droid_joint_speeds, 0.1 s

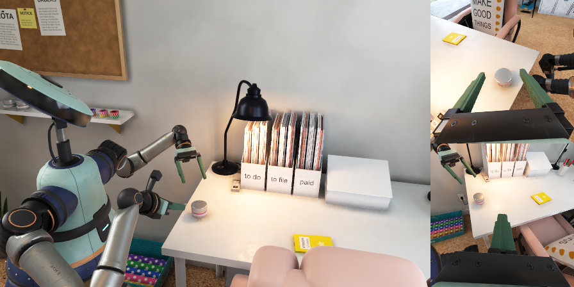R joints 69 27 -58 130 -119 67 28, 368 79 234, 33 78 -53, 92 -38 1, 0. L joints -27 47 62 108 -70 100 -57, 302 425 145, 48 -66 -58, -81 -59 -1, 80. Torso joints 218. Camera 726 -875 892, -23 89 -40, 97 25 0

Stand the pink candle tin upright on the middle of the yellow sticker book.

[0.00, 0.01, -0.01, 0.00, -0.01, -0.01, 0.00, 1.00, 0.00, 0.00, 0.00, 0.00, 0.00, 0.01, 0.00, 0.00, -0.091]
